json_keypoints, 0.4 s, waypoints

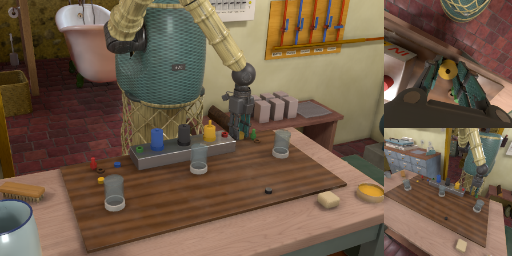R 553 137 34, 0 0 -100, -27 96 0, 35. Camera 1878 -522 731, -85 30 -42, 32 95 3
{"arm": {"points": [552.9, 136.8, 154.2, 560.8, 110.4, 34.2, 545.9, 163.6, 34.2]}}

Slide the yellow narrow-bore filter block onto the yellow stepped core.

{"arm": {"points": [557.4, 124.9, 203.8, 564.1, 101.2, 83.8, 552.0, 149.1, 83.9]}}
